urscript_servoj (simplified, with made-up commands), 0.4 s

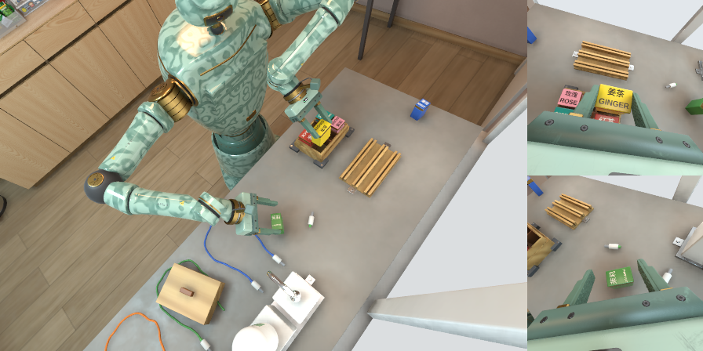R joints 127 78 -120 113 -85 41 -30, 560 -295 100, 50 53 -69, 72 -70 -1, 76. L joints 134 11 -110 125 -147 98 88, 503 15 149, 72 0 -70, 0 -100 0, 56. Torso joints 195. Base. Camera 792 -409 870, -40 23 -89, 74 65 -17
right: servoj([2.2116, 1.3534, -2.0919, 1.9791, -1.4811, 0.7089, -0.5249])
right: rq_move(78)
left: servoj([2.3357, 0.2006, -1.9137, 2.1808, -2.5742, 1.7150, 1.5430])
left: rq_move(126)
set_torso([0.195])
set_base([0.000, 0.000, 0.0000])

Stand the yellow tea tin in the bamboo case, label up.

right: servoj([2.1480, 1.3312, -2.1057, 1.9586, -1.4921, 0.6419, -0.5197])
left: servoj([2.3023, 0.1900, -1.9474, 2.1838, -2.6220, 1.7106, 1.5749])
left: rq_move(145)
set_base([0.000, 0.000, -0.0001])
